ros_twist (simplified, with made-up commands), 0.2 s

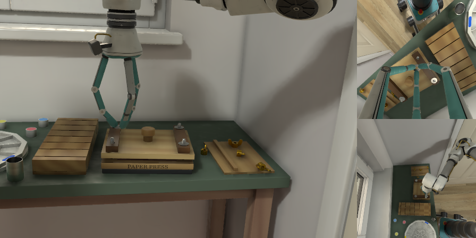R 372 -240 105, 0 0 -100, 84 54 0, 10, tips 0 -10 199, 11 6 200, -11 6 200. Base. Camera -451 -381 380, 95 2 -30, 4 -100 5

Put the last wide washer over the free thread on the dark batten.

twist: {linear: {x: -0.012, y: 0.014, z: -0.004}, angular: {x: 0.01, y: 0.01, z: 0.10}}
gripper: {position: 0.000}
thumb: {thumb_x: 0.000, thumb_y: 0.000, thumb_z: 0.000}
index: {index_x: 0.000, index_y: 0.000, index_z: 0.000}
middle: {middle_x: 0.000, middle_y: 0.000, middle_z: 0.000}
cmd_vel: {linear: {x: 0.000, y: 0.000}, angular: {z: 0.00}}
